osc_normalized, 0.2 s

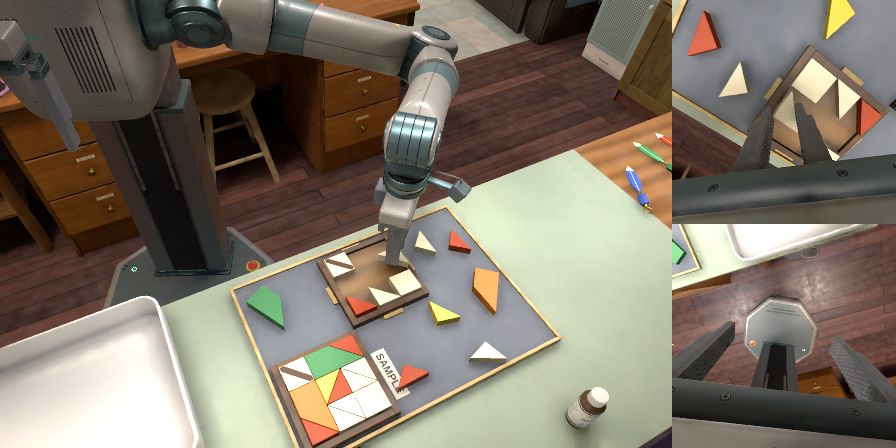R 361 23 319, 0 0 -100, 0 -100 0, 128. L 375 575 59, 0 0 -100, 93 -36 0, 29. Base. Camera 923 447 776, -65 3 -76, 4 100 0

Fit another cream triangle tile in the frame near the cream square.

[0.000, 0.000, 0.000, 0.000, 0.000, 0.000, -1.00, 0.001, 0.004, -0.053, 0.000, 0.000, 0.000, 0.65, 0.000, 0.000, 0.000]
